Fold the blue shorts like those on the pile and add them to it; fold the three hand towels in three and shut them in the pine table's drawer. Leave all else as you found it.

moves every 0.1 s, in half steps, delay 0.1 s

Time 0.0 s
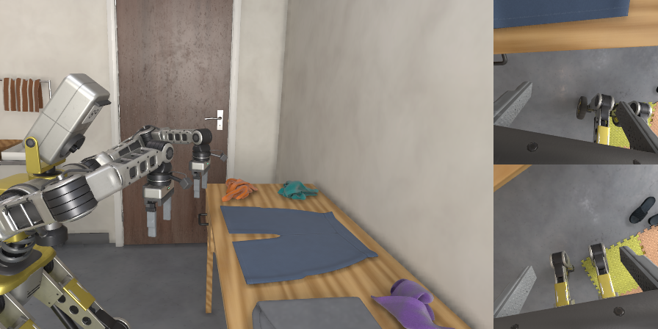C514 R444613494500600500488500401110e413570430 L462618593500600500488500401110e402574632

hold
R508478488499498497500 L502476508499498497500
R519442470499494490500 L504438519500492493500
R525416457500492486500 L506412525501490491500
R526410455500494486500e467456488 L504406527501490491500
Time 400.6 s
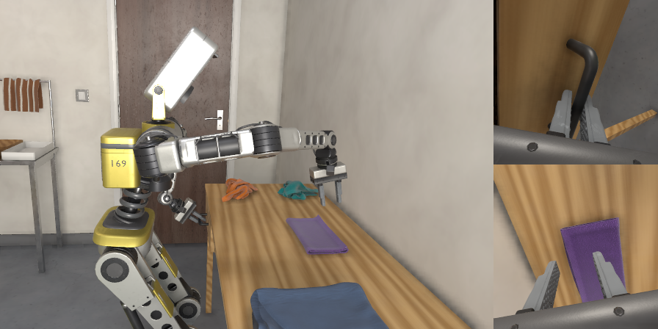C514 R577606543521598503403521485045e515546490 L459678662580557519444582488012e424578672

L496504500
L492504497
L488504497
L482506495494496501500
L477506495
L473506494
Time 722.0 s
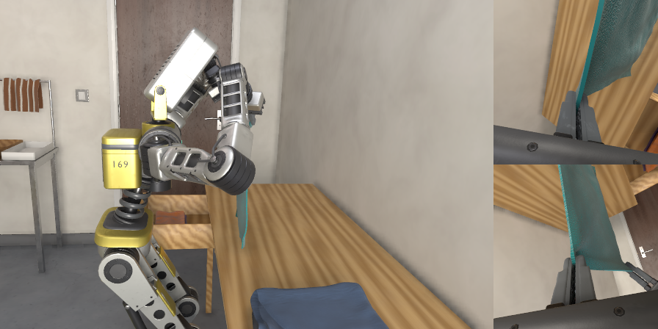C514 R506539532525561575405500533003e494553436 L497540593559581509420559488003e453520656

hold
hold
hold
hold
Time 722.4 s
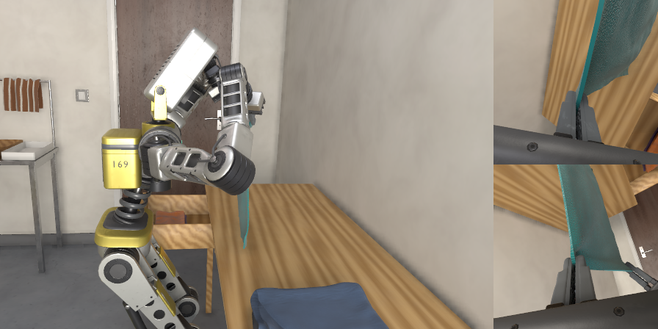C514 R506539532525561575405500533003e494553436 L497540593559581509420559488003e453520656

hold
hold
hold
hold
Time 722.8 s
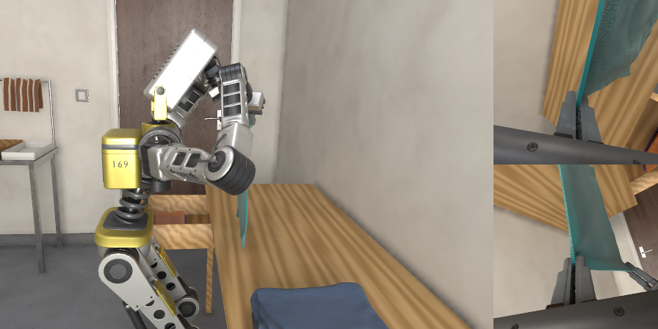C514 R506539532525561575405500533003e494553436 L497540593559581509420559488003e453520656

hold
hold
hold
hold
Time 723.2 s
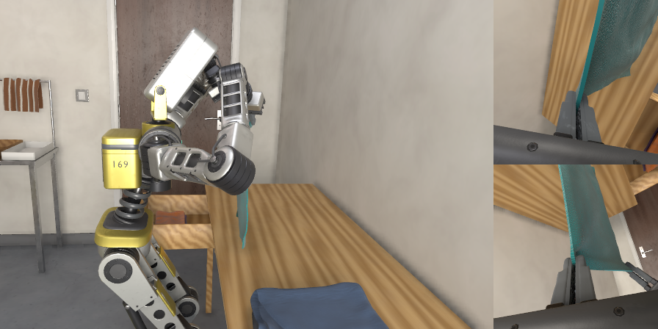C514 R506539532525561575405500533003e494553436 L497540593559581509420559488003e453520656

hold
hold
hold
hold
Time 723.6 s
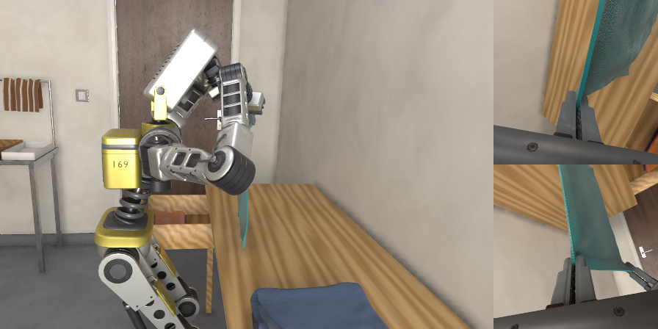C514 R506539532525561575405500533003e494553436 L497540593559581509420559488003e453520656

hold
hold
hold
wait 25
R492506495 L492504502
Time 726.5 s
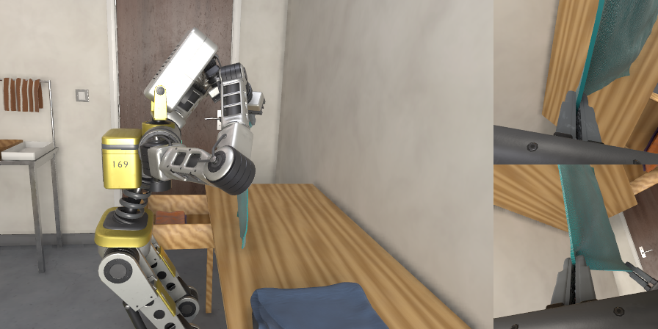C514 R506539532525561575405500533003e494553436 L497540593559581509420559488003e453520656

R483510494 L483508501501500498500
R478512493 L479510499500500496500
R483512494498502499500 L486510500500500496500
R514514497 L514514504
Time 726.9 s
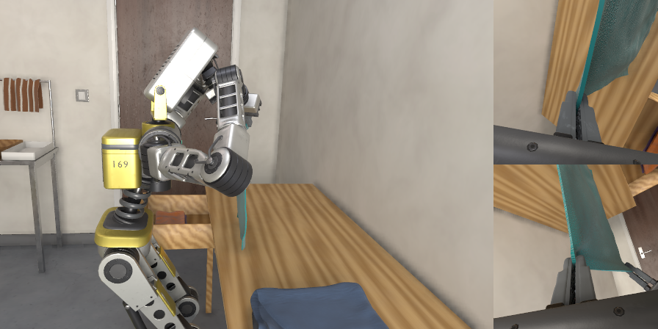C514 R503542531526561575406500533003e492553434 L493542593560579509422561488003e452520656

R547516504 L546516510502498501500
R567518507500500500500e508514505 L564520512501498503500
R568520505e507514504 L566520511
R565518506e512516508 L564518512500500500500
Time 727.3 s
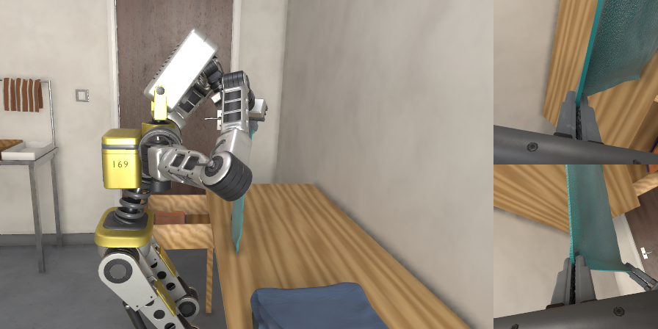C514 R514546533526561575406500533003e493556435 L504546595559580509421560488003e456523657

R565518506e516514512 L564518512
R567518507501500498500 L565518513501500503500
R565520506 L565520510
R561528505 L559528512
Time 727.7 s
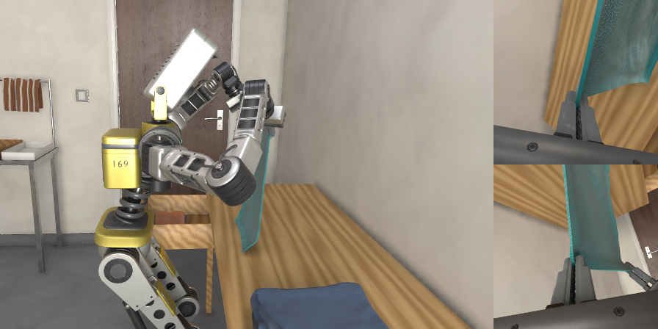C514 R525549534526560576405500532003e497560437 L516549596558581509420558488003e461527656

R554536504 L552536512500500500500
R550538503 L547540511
R548540502 L548540510502500501500e515516498
R550540503500502500500 L548540510501498503500e515512495
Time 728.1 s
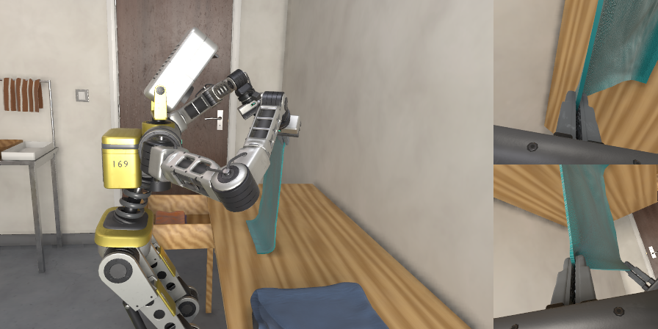C514 R536556536526560576405500532003e498564439 L527556598557582508419558488003e465531656

R550540503 L548540510
R550542503 L547540511
R548540502 L547540511500500500500
R548540502499500497500 L547540508
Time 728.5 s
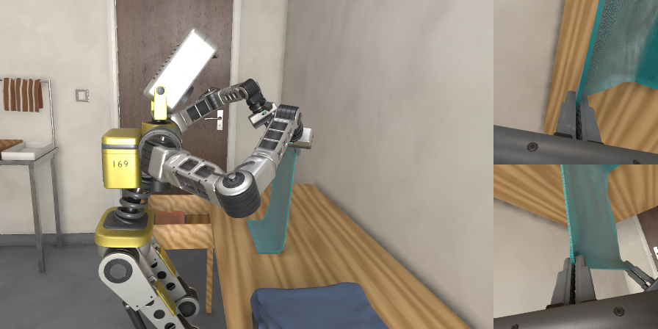C514 R546565538526559576405500533003e500568442 L537565600556582508419557487003e469535655

R548542502 L546542510501500503500
R548546502500502500500 L546544510
R547548504500504500500 L546548510
R546550503501504498500 L545550512502500501500
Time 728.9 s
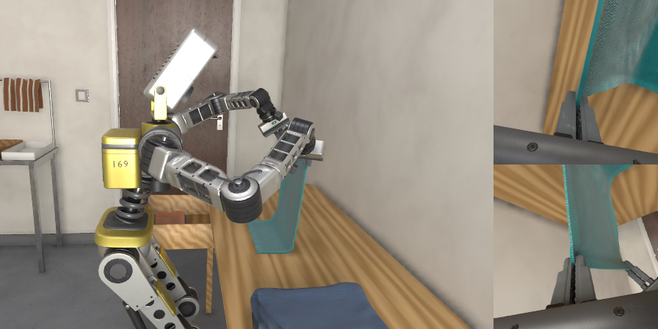C514 R556574539526558577406500533003e502572445 L546574601555583508418555487003e473540653

R546550503 L545550512
R547550501 L544550509501500503500
R547550501500504500500 L544552509
R547550501501504498500 L545550512e519520486
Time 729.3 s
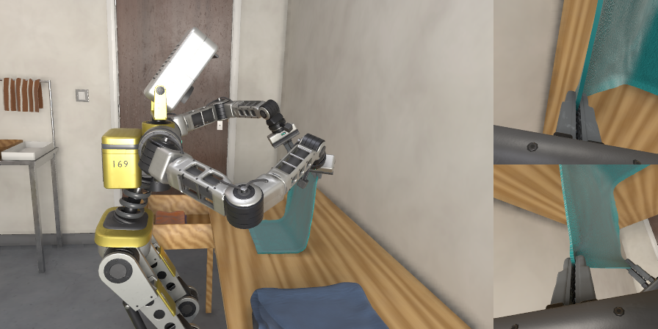C514 R566585540528557577406500534003e504577449 L557585602553584508417554488003e478545650

R546550503 L545550512500498500500e520520484
R546550503 L543550511e521522482
R542548501498504499500 L540548511501500503500
R527532498 L525532509
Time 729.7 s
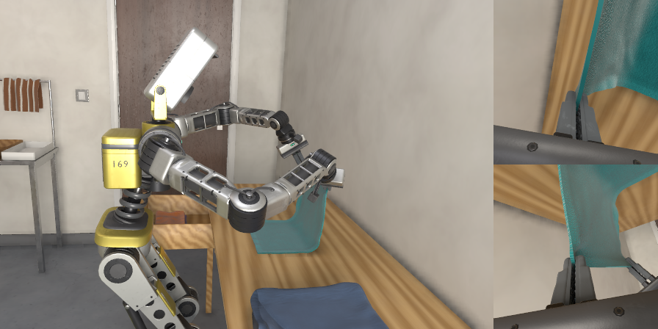C514 R574594542529556578406500535003e506582454 L565594604553585508416553487003e482549647

R512512496
L501502506
hold
hold
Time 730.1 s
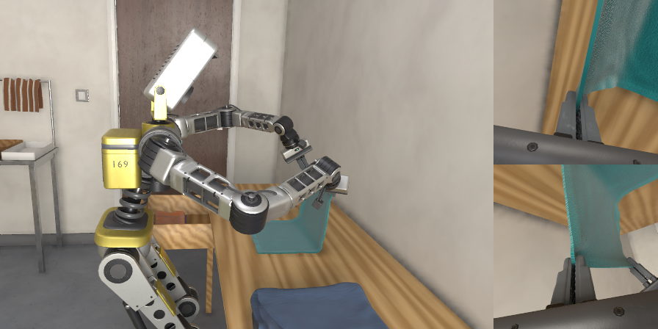C514 R576596542530556577407500536003e506582454 L567597604552585508416553487003e483550646

hold
hold
hold
hold
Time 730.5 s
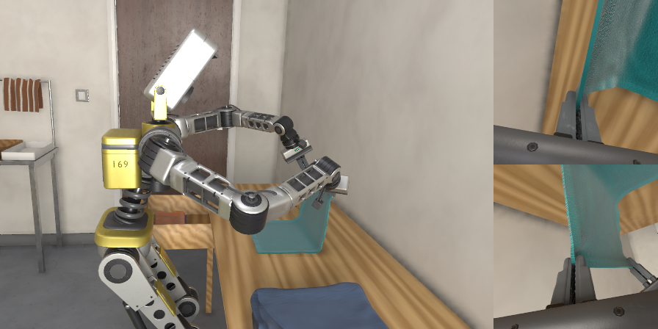C514 R576597542530556577407500536003e506582454 L567597604552585508416553487003e483550646

hold
hold
hold
hold
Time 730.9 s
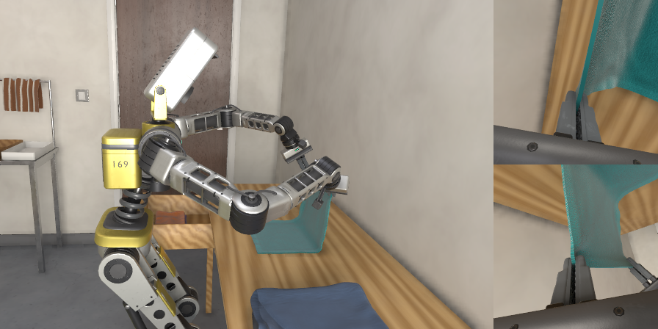C514 R576597542530556577407500536003e506582454 L567597604552585508416553487003e483550646

hold
hold
hold
hold
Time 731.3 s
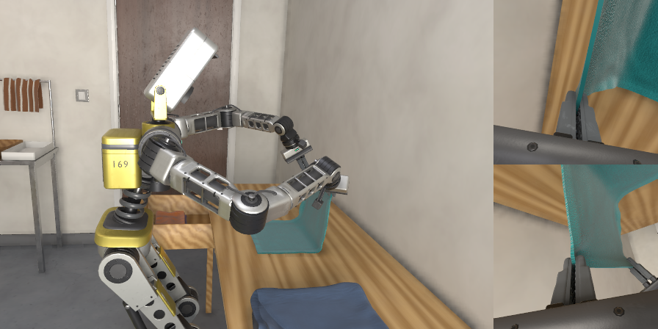C514 R576597542530556577407500536003e506582454 L567597604552585508416553487003e483550646

hold
hold
hold
hold
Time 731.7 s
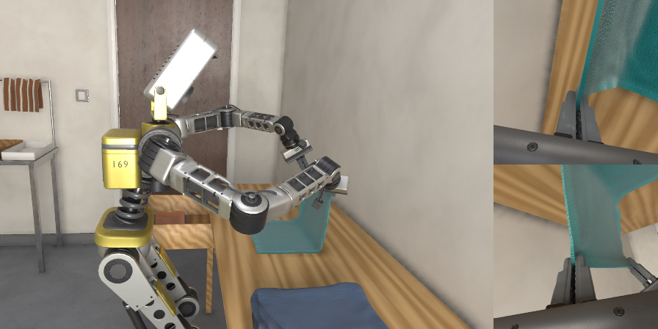C514 R576597542530556577407500536003e506582454 L567597604552585508416553487003e483550646

hold
hold
hold
hold
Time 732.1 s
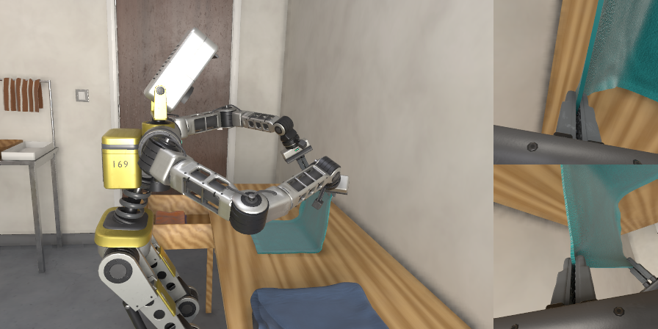C514 R576597542530556577407500536003e506582454 L567597604552585508416553487003e483550646

R514514497500502500500 L513514506
R526528500 L526528507501500498500
R532534502 L532536509
R531534500497504501500 L534534510
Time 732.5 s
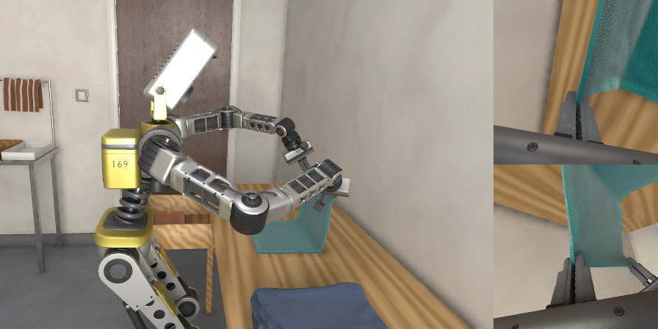C514 R580600542530555578407500536003e507584457 L570600604553585507416553488003e484553644

R532532499 L532532509501500498500
R532534499498504499500 L532532509
R531534500498504499500 L532534509503500499500
R531534500498504499500 L531534508
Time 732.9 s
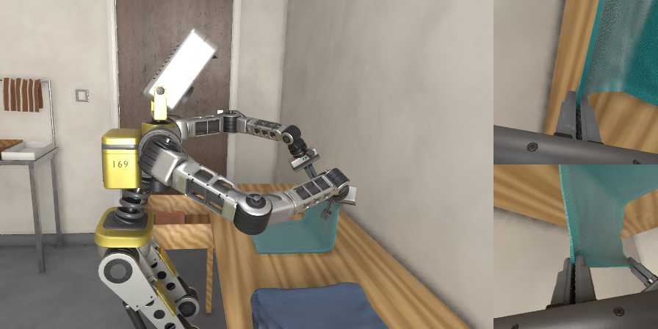C514 R586607543532556577408500538003e509586462 L577607605553584507417554488003e488557640

R523534498 L522534507501500498500
R514534497 L515536507
R511534498 L508536505
R508536495 L504536505
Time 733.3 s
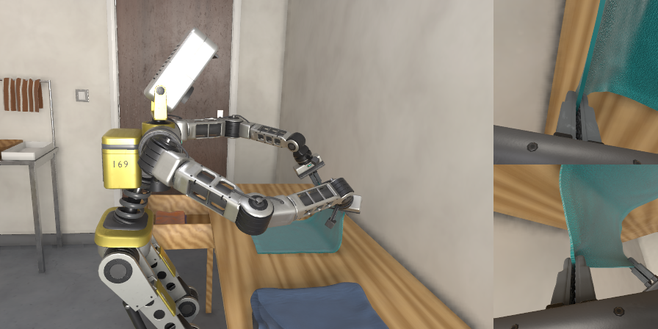C514 R590614544533556576408500539003e509588466 L582614606554584507417554488003e489561637

R490534494497498501500 L488536504502500501500e496506507
R469532492497494501500 L470534502
R460530491497492501500 L460530500501500503500
R460532491496492502500 L457534501
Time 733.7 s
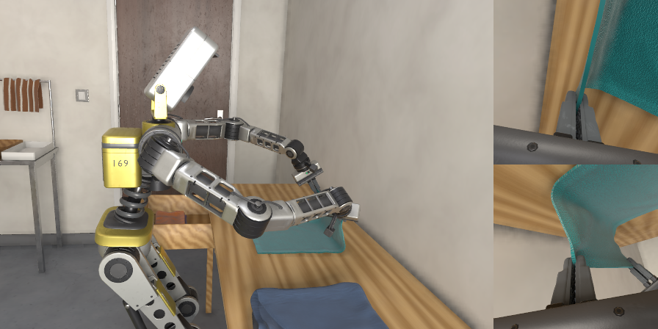C514 R585621543530556577407500536003e507591464 L577621605553584507417554488003e488562640

R462532492494490501500 L461534501501498503500
R465532492494490501500 L464534501501498503500
R469532492496490502500 L467532500501500506500
R468532494496490502500 L466532502
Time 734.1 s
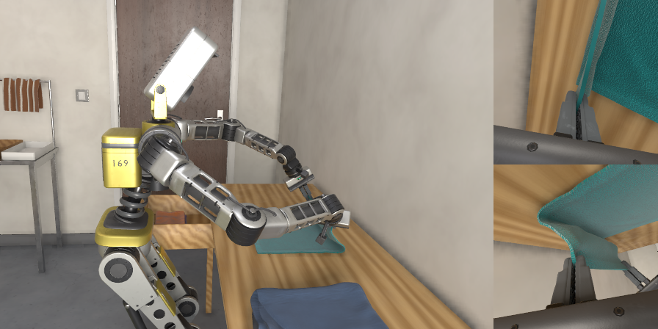C514 R578627542524558578405500530003e504594460 L570627604552585507416553488003e485564643

R468532491494490501500 L466534502
R468532491496490500500 L467534500501500503500
R473530494496490500500 L471532501
R477530495494490501500 L476530501501498503500
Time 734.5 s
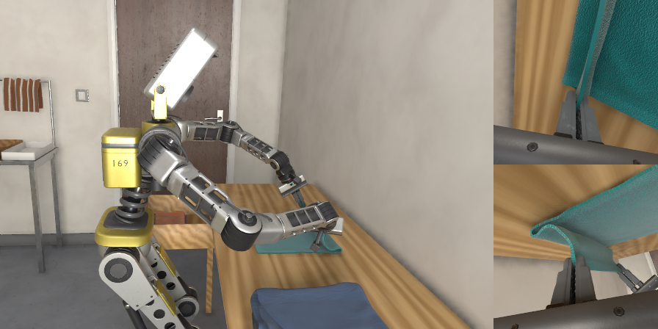C514 R571634541518560578403500522003e501596458 L563634603551586507415551488003e483567646

R480528494494490501500 L477530502
R480530494496492502500 L479530503
R478530493494490501500 L479530503
R480530494494490501500 L477530502
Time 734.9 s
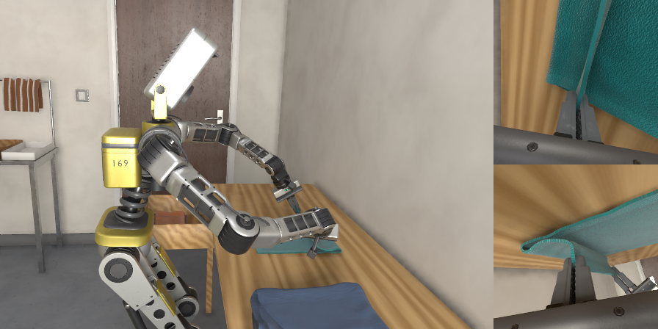C514 R567639541513562578401500517003e500598458 L559639603550586507415551488003e482570647

R484524495496492500500 L482524503
R487520494496494500500 L486520503501500503500
R489518495 L489518502e499502502
R490518496496496502500 L489518502501500503500
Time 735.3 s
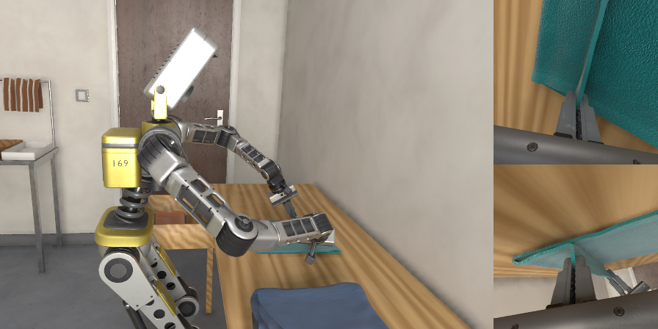C514 R563643541509563577401500511003e499599458 L555643603549587507414550488003e481571648

R494512494 L493512503501500503500
R498504496497498501500
L498504503
hold
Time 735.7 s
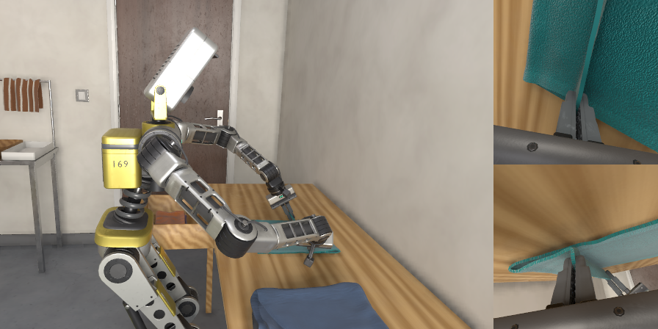C514 R562645540508564576400500510003e499600458 L554645602549587507414549488003e481572648

R502504497
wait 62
L500502504
R503502502 L499502509
R505504508 L498504515
R505504510497498501500 L496504517501500503500
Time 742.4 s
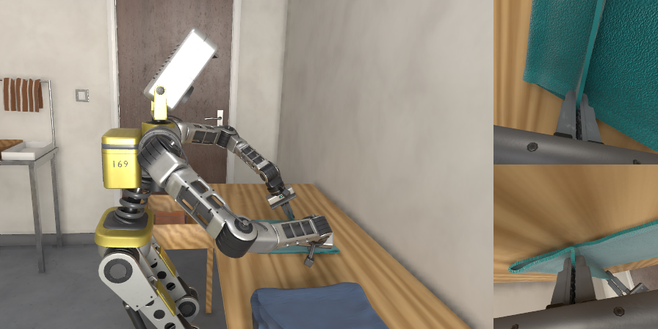C514 R563645541507564577400500510003e500600459 L554645603549587507414549488003e480572648

R505504510497498501523 L495504516501500503519
L497502512
R502502501498500499514 L495500504502500501525
R499496494 L493496500
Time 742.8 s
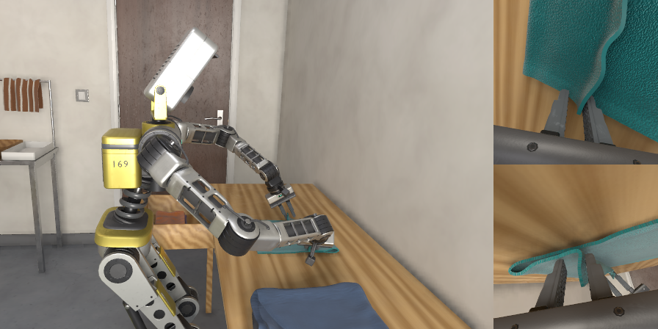C514 R564645543507565576400500509034e501600461 L553645606548588507413548488031e479571650

R496492488 L489492498
R494490484 L489490498
R495488482 L488486500500500500503
R494480480497502501500 L482478498498500503500
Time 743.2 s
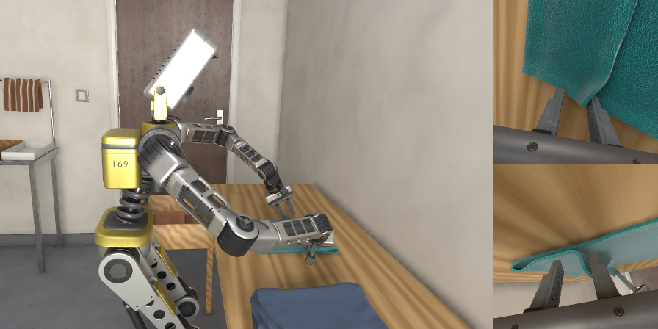C514 R563643540507565576400500509034e500599458 L551643605548588507413548488034e478570651

R492470476492504502500 L474470496498500506500
R491464473490504501500 L473468494500500507500
R491464477490504501506 L472468496500500507506
R481466488482500498500 L469470497499500509500
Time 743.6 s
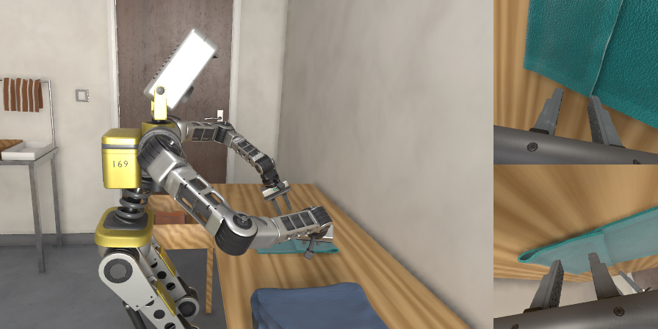C514 R561636534509570571401500512039e499594451 L545636604543590507411544488040e477567653

R472464503471494493500 L466472497498500511500e491478511
R467464510468490491500 L467472496497500512500e492478509
R467464507468490491500 L467472496499500513500e496478507
R468464506468492491500e522468507 L467472496499500513500
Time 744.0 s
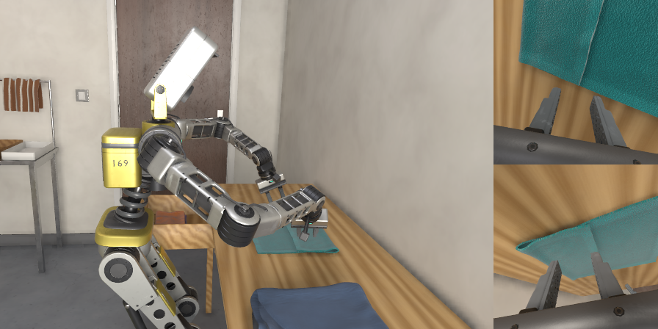C514 R555629535510582557400507507040e502586450 L539630603537593505408537487040e475562655

R467466507468492491500e525462513 L464476496499500513500
R464482508469492492500 L468484498498500511500
R460504508470494495500 L471500498498500511500
R458510506472496496500 L473506497499500509500
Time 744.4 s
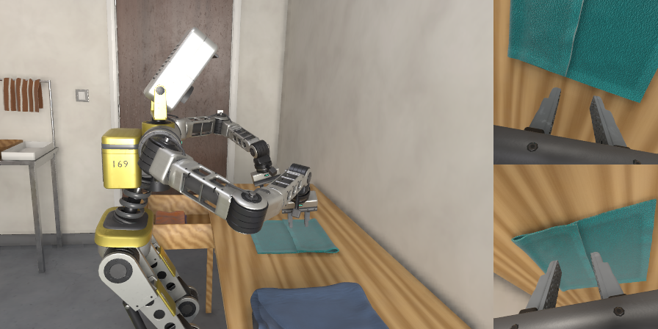C514 R548624536513592537401514499040e506580454 L532626603528596504405529487040e473559657

R458510506472496496500 L472506496499500509500
R458512506471494498500 L469504497499500509500
R459510505472494496500 L471504498498500511500
R459510505472496496500 L472506496498500511500
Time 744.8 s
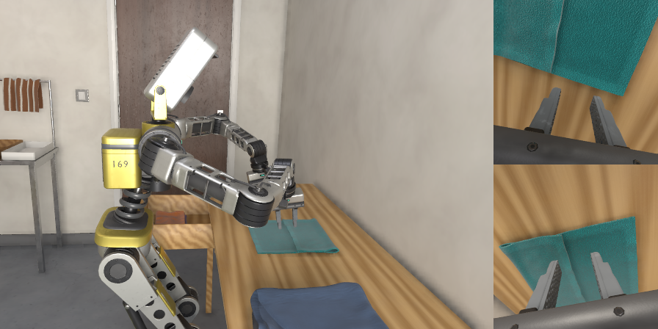C514 R539627538515598517402516491040e510579460 L525627602522598503403522487040e472560658

R462508504472496496500 L474504496499500509500
R476506504482498498500 L484502499
R492502502
R500500500500500500500
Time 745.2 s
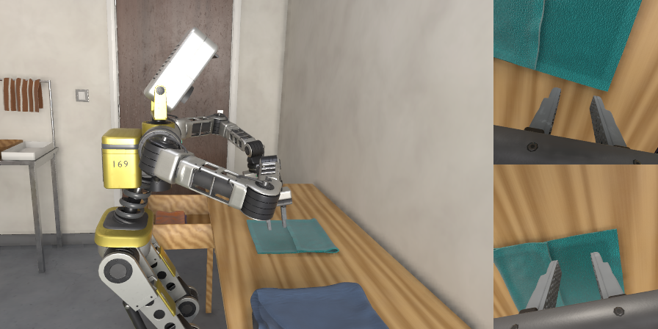C514 R532628538517598501402517487040e513579466 L521628602517599503402517486040e471560658

hold
R496504500 L498504499
R479522499501500503500 L484522495500500504500
R460542496500500507500 L471542489500502507500
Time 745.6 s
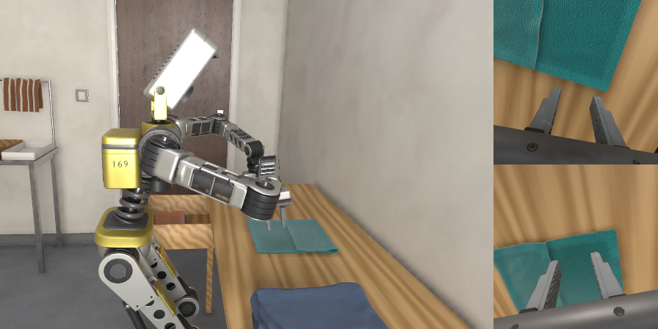C514 R530630538517599502402517487040e512580466 L520630601516599502402516486040e471561658

R450552497500500507500 L465552487498502506500
R453550496501500506500 L466552490498500506500
R468546498 L475546494
R485542498 L486540496
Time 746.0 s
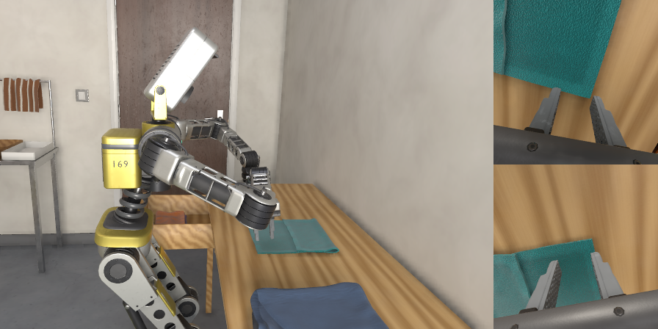C514 R521640537513599502402513487040e510585464 L513641599512599502402512487040e472566658

R494538498499500502500 L492538497
R494534498 L494536498
R496522500 L497522501
hold
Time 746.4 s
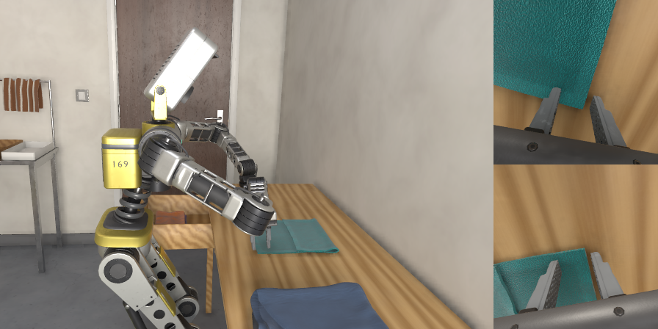C514 R520647537512599501402512487040e509588464 L512648599511599502402512487040e472570657

R500500500
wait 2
R502502501 L500502500
R502504501 L500506500
R500504500 L501508498
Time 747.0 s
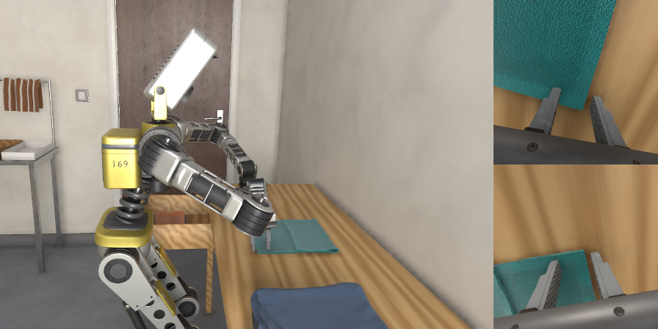C514 R520648537512599501402512487040e509589464 L512648599512599502402512487040e472570657

R500504500 L501508498
R500506500 L500508500
R500506500 L500508500
R500504500 L500506500
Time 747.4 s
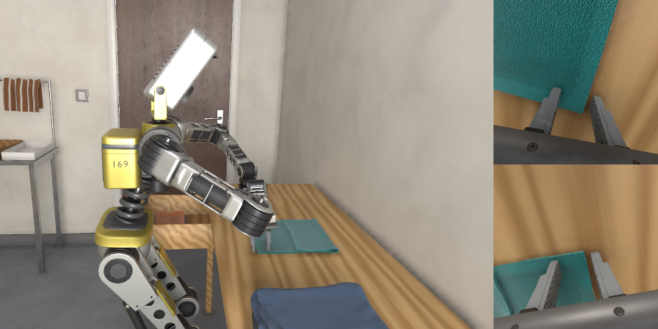C514 R520649537512599501402512487040e508589465 L512650599512599502402512487040e472571657

R500504500 L502508501
R502506501
R502506501 L500506500
R502506501
